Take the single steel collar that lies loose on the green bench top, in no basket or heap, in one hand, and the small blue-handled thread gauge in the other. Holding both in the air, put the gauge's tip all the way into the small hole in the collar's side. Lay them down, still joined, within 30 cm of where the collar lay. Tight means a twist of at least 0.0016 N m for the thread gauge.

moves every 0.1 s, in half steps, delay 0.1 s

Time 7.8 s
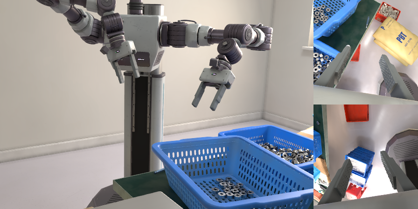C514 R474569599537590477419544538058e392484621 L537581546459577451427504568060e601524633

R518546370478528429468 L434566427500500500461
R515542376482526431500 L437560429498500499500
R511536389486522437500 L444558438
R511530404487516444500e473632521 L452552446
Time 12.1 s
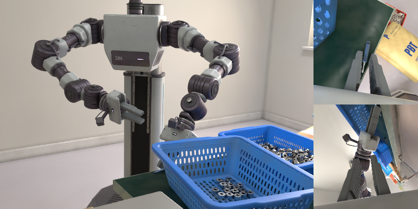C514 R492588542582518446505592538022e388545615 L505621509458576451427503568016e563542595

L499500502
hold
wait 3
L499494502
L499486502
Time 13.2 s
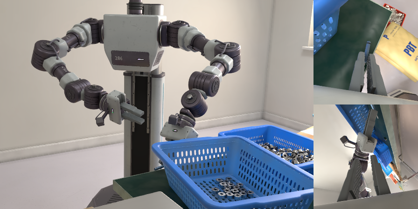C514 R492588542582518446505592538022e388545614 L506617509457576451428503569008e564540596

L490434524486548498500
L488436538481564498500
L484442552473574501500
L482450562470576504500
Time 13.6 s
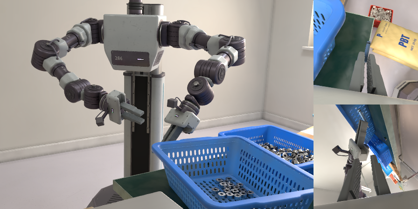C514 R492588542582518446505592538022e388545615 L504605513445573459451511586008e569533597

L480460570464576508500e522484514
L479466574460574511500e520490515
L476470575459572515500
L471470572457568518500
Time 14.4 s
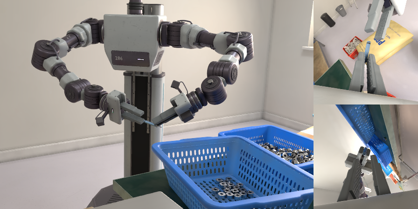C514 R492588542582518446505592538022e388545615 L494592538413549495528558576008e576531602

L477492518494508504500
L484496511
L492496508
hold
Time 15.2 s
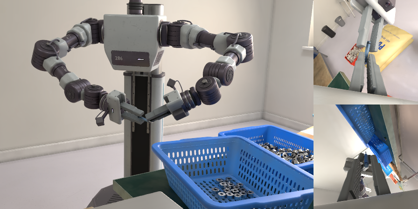C514 R492588542582518446505592538022e388545614 L489590542411546499532564570008e576531603

R504500500502502496500
hold
hold
hold
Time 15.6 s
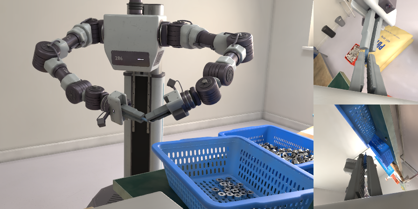C514 R493589542582517445507592539008e389547614 L489590542411546499532564570008e576531603

hold
hold
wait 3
L499498502500498500519
hold
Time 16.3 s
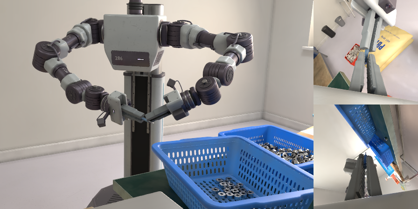C514 R493589542582517445507592539007e389547614 L489590542411546499532564570008e576531603

hold
hold
hold
hold
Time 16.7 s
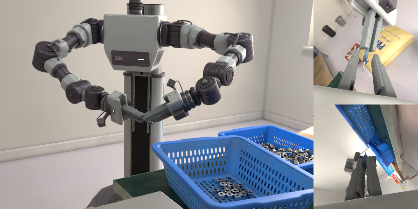C514 R493589542582517445507592539007e389547615 L489590542411546498531564570027e577532603

L501498503
L506496501
L514494497
L524492495499500497500
L538496493498500490500
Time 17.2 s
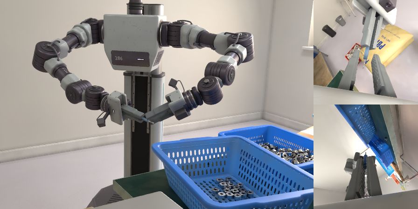C514 R493589542582517445507592539007e389547615 L491589542411546498531564570027e577531603

L553500488493496477500
R498498504 L564508484488492458500
L572516486485490439500
L579524484484490427500e481420489
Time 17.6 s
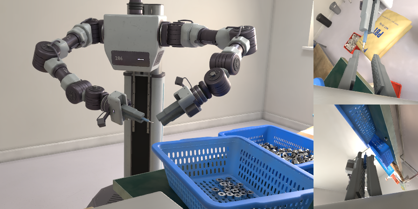C514 R493589542582517445507592539007e389547615 L502591539422562492541560568027e579525604

R497498503497500501500 L586530483483490420500
R497498501495500502500 L588534484484490417500
R499498502491498505500 L588536484485490415500
R499498502490498507500 L585536485485490415500e424478454
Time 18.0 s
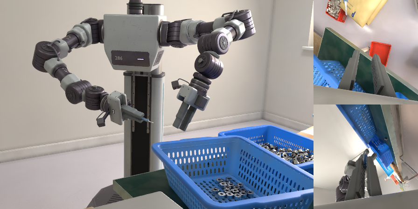C514 R493589542582517445506593537007e389547615 L520597535466592479564539567027e575511602

R499498502488498508500 L581536485487490416500e412506446
R501498503488498508500 L574538485491492422500e402522444
R499498502488496508500e512486492 L564542484494494434500e399530447
R499496502488496508500 L550544485496496450500e413532460
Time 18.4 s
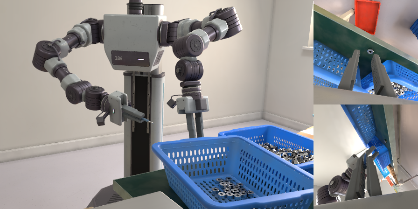C514 R493589542582517445500596529007e389546614 L536605532519594472572506569027e560509593

R499496502487498510500e516476489 L536544487496496470500
R500498504488498508500e521476487 L525540489496498483500
R498496504489498506500 L517532492e488540493
R498498504491498505500e514486493 L511524494e498540495
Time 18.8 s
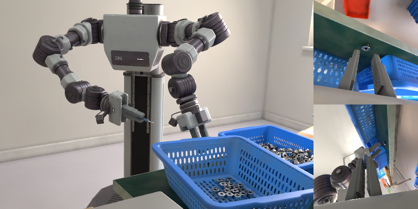C514 R493589542582517445494598521007e392541612 L543614528538588471571493570027e548515588

R497498501494500504500 L505514498
R499498502 L500508500
L499500502
L499498502
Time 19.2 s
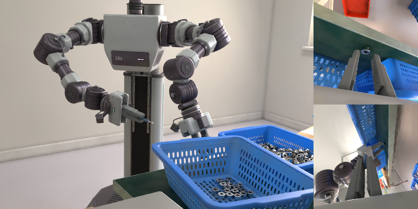C514 R493589542582517445492598518007e393539611 L544617527538588471571493570027e549520587

hold
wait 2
L500502500
L503504499
L503508497
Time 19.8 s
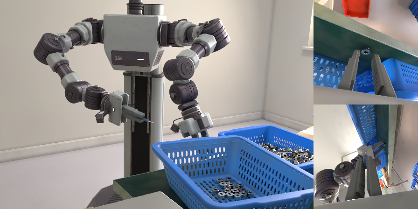C514 R493589542582517445492598518007e393539611 L545617527538588470571493570027e549520587

L503508497
L503508499
L503508499
L503508499
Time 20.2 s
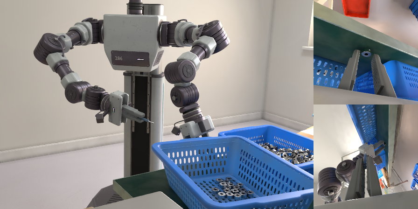C514 R493589542582517445492598518007e393539611 L546619526538588471571493570027e548522587

L503508499
L503506499e498518499
L502504501e500520500
L498498504e491502496
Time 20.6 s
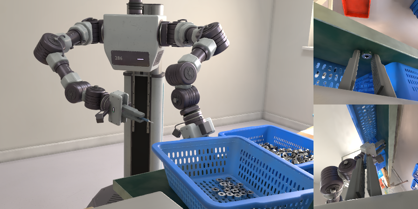C514 R493588542582517445492598518007e393539611 L546621525538588470571493570026e548524587

hold
hold
hold
hold
hold
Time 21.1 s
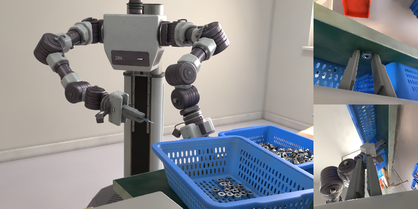C514 R493589542582517445492598518007e394539611 L546621525538588470571493570027e548523587

L500498504
L500500504502500501473
hold
hold
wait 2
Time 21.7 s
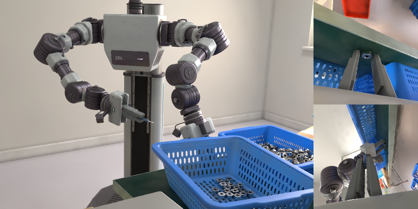C514 R493589542582517445492598518007e393539611 L546621525537588471571493570027e548523587

hold
hold
hold
L499496502
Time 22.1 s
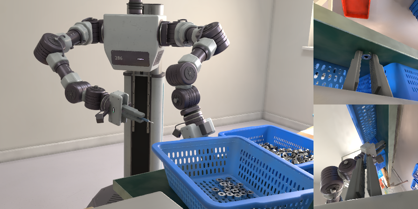C514 R493589542582517445492598518007e394539611 L546621526537588471571493570019e548523587

hold
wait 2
L499484502
L498468504
L494444504496496505500
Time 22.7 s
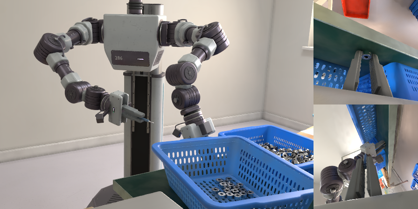C514 R493589542582517445492598518007e394539611 L546620526537588471571493570019e548523587

L483424504491488511500
L459416504481474524500
L430422504475460537500
L405440507470452548500
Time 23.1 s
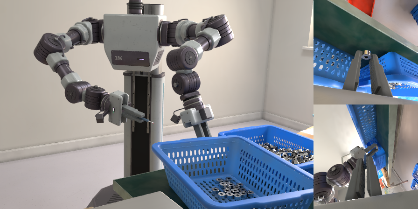C514 R493589542582517445492598518007e393539611 L543608526533589468565504576019e553515589

L393456510472450553500e514490508
L386470516475448557500
L386474520480450557500
L402478525484460546500
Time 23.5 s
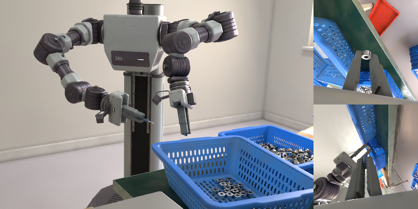C514 R493589542582517445492598518007e393539611 L525599527516590459534534588019e557513591

L420482528489472535500
L444488528496484520500
L467492520499494508500
L484494511
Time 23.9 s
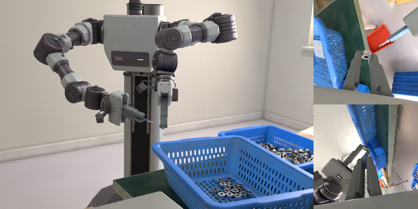C514 R493589542582517445492598518007e393539611 L506594532501588452498548588019e557514591

hold
hold
hold
R502498501497500497500
R505498498496500494500e516516498
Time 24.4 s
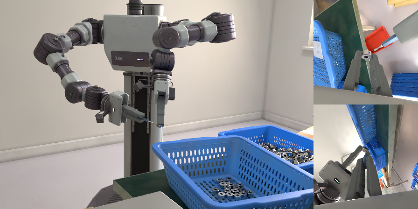C514 R493589542582517445492598518007e393539611 L504594533500588452497548588019e556514591

R508500497
R510500498
R505500498
R503498499506500496500 L498498504
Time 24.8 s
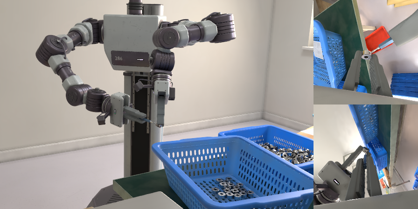C514 R494589541582514445494599516007e396541611 L504594533500588452497548588019e556514591

R502498501535506476500
R500498500568512454500
R499498502587516440500
R499496502593516436500
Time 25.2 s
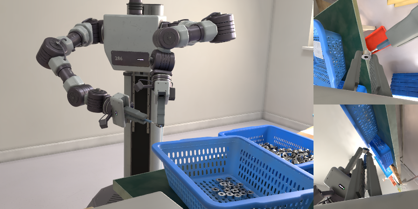C514 R495589540582514445510592538007e395543612 L504594533500588452497548588019e556514591

R499498502591516437500
R499498502591516437500
R499498502591516437500e494536515
R499498502593516438500
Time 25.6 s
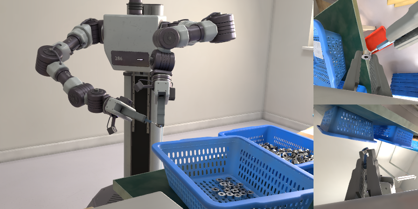C514 R495589540582514445547539579007e391552615 L504594533500588452497548588019e556514591

R499498502593514438500
R499498502591514437500
R499498502591516437500
R501498503591516437500
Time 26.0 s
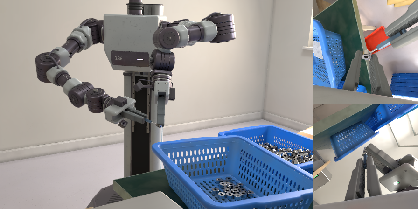C514 R495589540582514445557472577007e389559619 L504594533500588452497548588019e556514591

R501498503593516436500
R501498503593514436500
R501498503593514438500e513530515
R501498503593514436500
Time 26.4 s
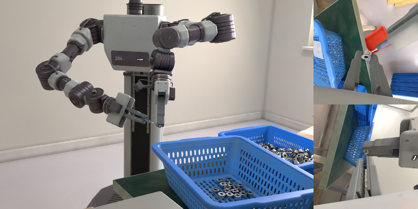C514 R495589540582514445533409526007e390567622 L504594533500588452497548588019e556514591

R501498503593516436500
R500498504591516437500
R501498503591514437500
R501496503592514435500
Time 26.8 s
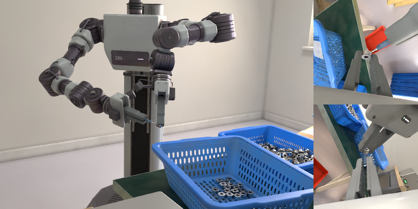C514 R495589540582514444490408462007e393574626 L504594533500588452497548588019e556514591

R501496503592514435500e524526510
R501496503591514437500
R501496503591514437500
R501496503591516437500
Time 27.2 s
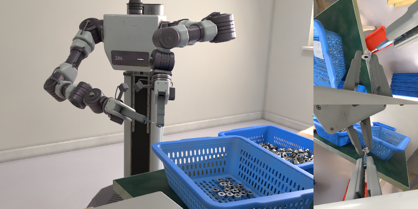C514 R495589540582514445453461420007e397580630 L504594533501588452497548588019e556514591

R501496503591516437500
R501496503593516436500
R501496503592516435500
R501496503592516435500
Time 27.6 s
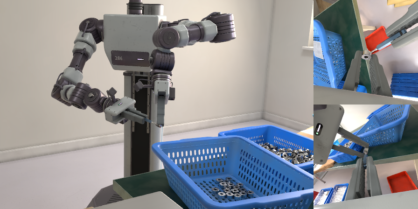C514 R495589540582515445444537426007e403586633 L504594533500588452497548588019e556514591

R501496503592514435500
R500496500591514437500
R500496500591516437500
R499496502585516441500e534508506
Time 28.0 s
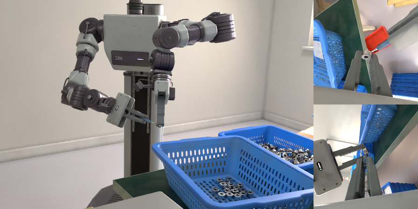C514 R495589540582514445468591475007e411590636 L504594533501588452497548588019e556514591

R496496505556510461500
R493496506
R493496506503500497500
hold
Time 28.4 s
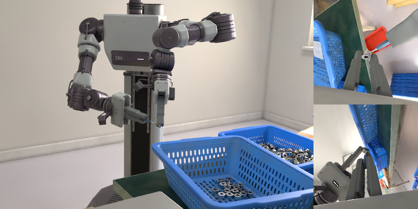C514 R495589541582514445494599516007e416592637 L504594533500588452497548588019e556514591

hold
R496496505498500499510
R496496505498500499509
hold
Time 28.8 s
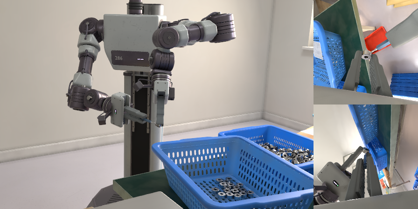C514 R495589541582514445494598517010e416592638 L504594533500588452497548588019e556514591

hold
R499498502491498505500
R499498502459492528500
R499498502422486553500
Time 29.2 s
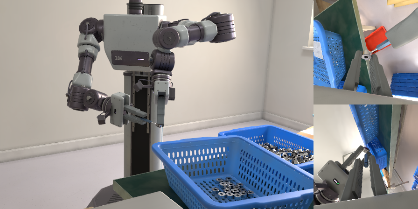C514 R494589541582514445491599511016e415592638 L504594533500588452497548588019e556514591

R499498502400484568500
R498498504394482572500
R498498504393482571500
R497498501393482571500
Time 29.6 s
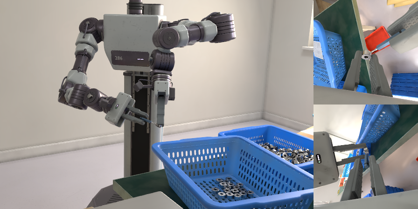C514 R495589541582514445456578455016e408589635 L504594533500588452497548588019e556514591

R499498502394482572500
R499498502394482572500
R498498504394482572500
R498498504394482572500
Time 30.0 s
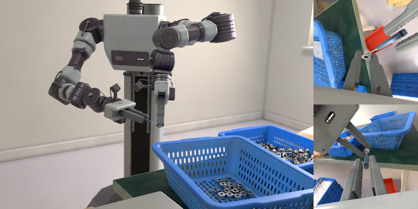C514 R495589541582514445446489416016e400584632 L504594533500588452497548588019e556514591

R499496502395482570500e469460476
R499498502393482571500
R499498502394482572500
R499498502394482572500
